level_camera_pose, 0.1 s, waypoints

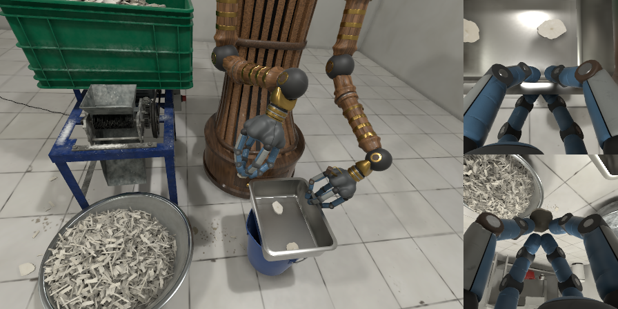R 94 513 490, -35 87 -34, 14 -31 -94, 15, tips 0 -25 179, 27 3 179, 2 9 178, -9 -2 178. L 407 739 563, -59 80 -8, -66 -42 62, 17, tips 0 21 178, 16 2 178, -2 -15 177, -15 -3 177. Camera 1088, 7 68 73, 99 -10 0
R523628373465587466514469406015t500500500i500500500m500500500r500500500 L602685391441580492434458562017t500500500i500500500m500500500r500500500

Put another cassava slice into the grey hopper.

R509618373453585477486467407000t500503499i496498498m497497498r504503498 L602685391441580492434457562003t500498499i495498498m502503499r503502499
